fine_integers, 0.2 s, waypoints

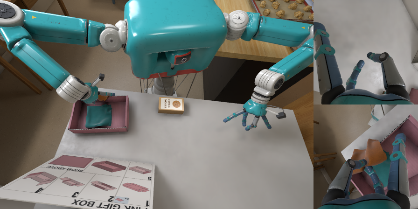R 197 -396 874, -44 7 -90, 89 -13 -45, 0, tips 0 -6 122, 83 0 119, 0 7 121, -76 0 122. L 468 245 876, 52 -17 -84, 79 -28 55, 14, tips 0 14 123, 96 0 109, 0 -14 123, -96 0 108. Base. Camera 606 -216 1488, -45 13 -88, 19 98 5
19663,-39573,87446,-20867,-18026,4168,0,0,-555,12180,8288,0,11891,0,678,12139,-7573,0,12200,46804,24455,87590,21487,15291,4583,1388,0,1372,12332,9615,0,10866,0,-1356,12269,-9578,0,10847,0,0,0

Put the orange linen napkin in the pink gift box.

20646,-39729,86662,-21156,-18290,3755,0,0,598,11479,8461,0,11762,0,-919,11103,-7551,0,12211,46804,24451,87590,21489,15293,4579,1399,0,1369,12335,9591,0,10908,0,-1364,12266,-9523,0,10915,-3,1,-2
